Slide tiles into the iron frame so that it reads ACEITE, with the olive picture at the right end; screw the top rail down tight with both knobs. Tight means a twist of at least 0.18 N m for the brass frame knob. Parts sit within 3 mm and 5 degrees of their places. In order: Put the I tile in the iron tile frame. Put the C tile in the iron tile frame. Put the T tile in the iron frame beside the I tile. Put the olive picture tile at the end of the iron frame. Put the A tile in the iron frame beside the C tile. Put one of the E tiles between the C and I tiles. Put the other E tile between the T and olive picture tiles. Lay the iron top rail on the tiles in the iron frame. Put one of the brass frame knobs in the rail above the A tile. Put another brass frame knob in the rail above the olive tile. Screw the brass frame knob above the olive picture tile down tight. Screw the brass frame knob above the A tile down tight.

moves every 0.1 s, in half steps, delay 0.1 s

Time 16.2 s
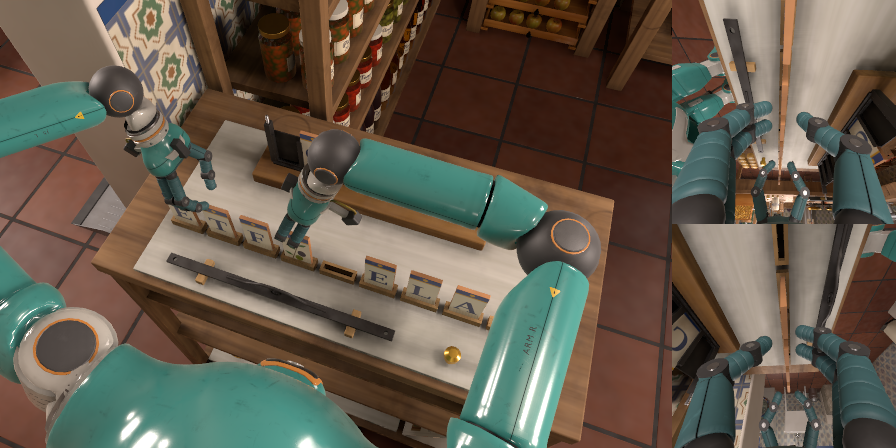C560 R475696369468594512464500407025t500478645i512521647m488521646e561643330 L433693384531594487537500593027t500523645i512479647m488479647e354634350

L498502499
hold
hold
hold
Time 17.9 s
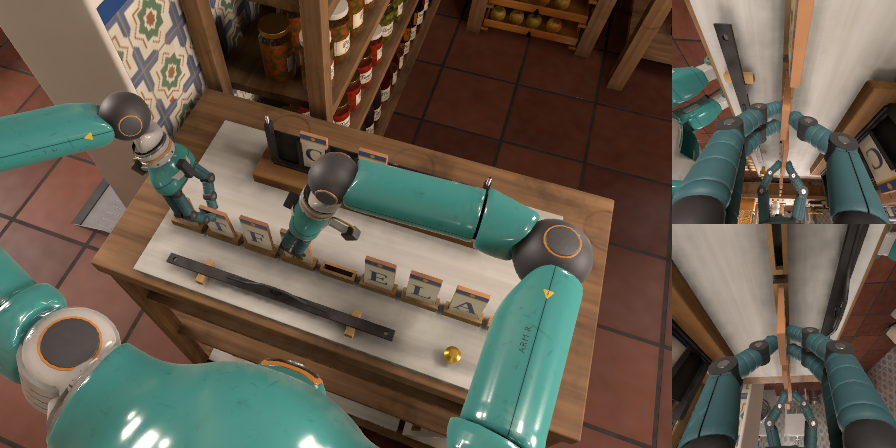C560 R475705369468594512464500407006t500486646i512509647m488509647e561649330 L433703382531594487537500593005t500513646i512491648m488490647e354635350

R506456505t500522489i500484492m500485492 L506456505t500479488i500516491m500515492
R515446510 L517446511t500479489i500517492m500516493
R535444520 L537444519
R555448529e527474483 L559448526e543498547
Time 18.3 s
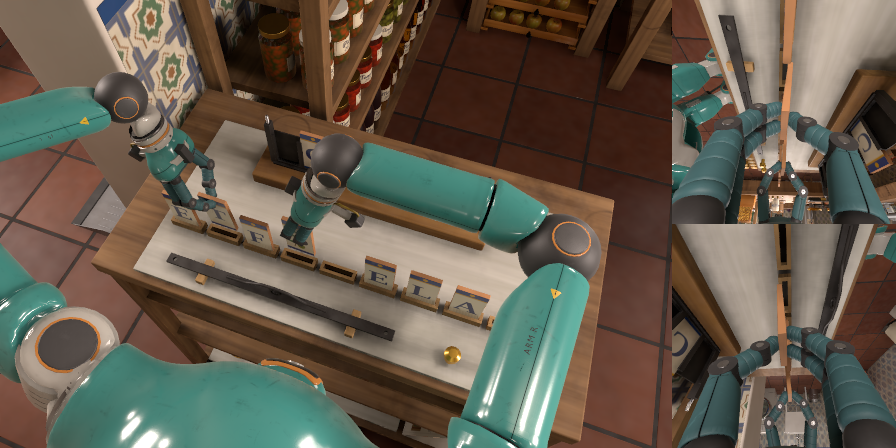C560 R479694371468594513464500407002t500489645i512508646m488508646e563644329 L437692385531594488537500593002t500511645i512492647m488491646e356634352

R570452530499500502500e537478476 L579452525498502499500e560496558
R577454524e538482475 L591454520
R582458520497498501500e540488471 L596458514497500501500
R582462516e537490472 L598462510
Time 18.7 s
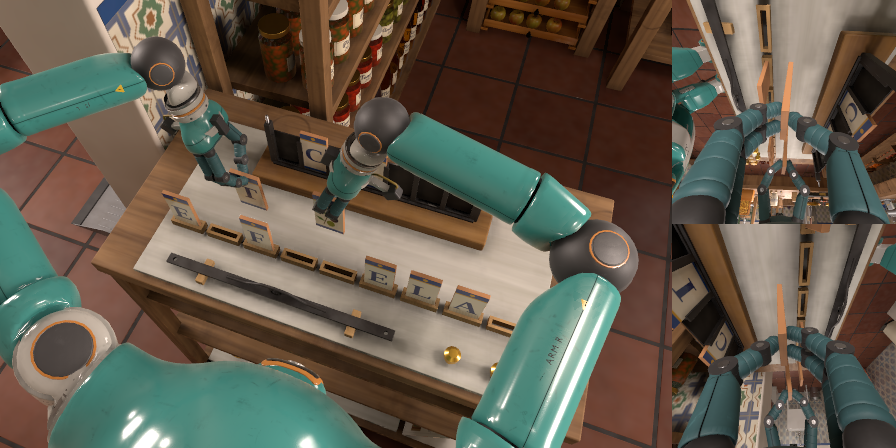C560 R493685376468594512464499407002t500489645i512508646m488508646e569640325 L453683389531594486537501593002t500511645i512492647m488491647e367634362

R583466514e534490473 L599464509
R583466514497500501500e533490472 L599466509498500499500
R583462514 L597462508
R583464514 L597464508
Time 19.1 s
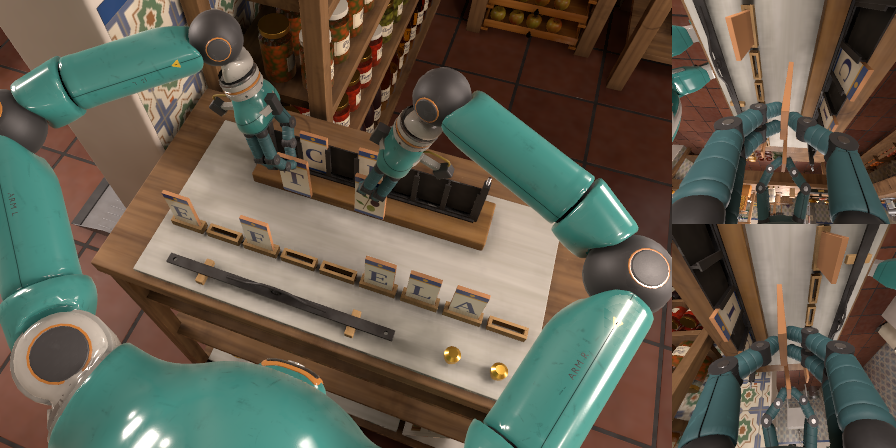C560 R513676379467594510465497406002t500489645i512508646m488508646e578638317 L477674391531594485537503593002t500511645i512492647m488491647e390632374

R583464514498498499500 L599464509500500500500
R583466514497498501500 L599466509497500501500
R582464516 L596466510
R581466517497500501500e505486491 L597466512
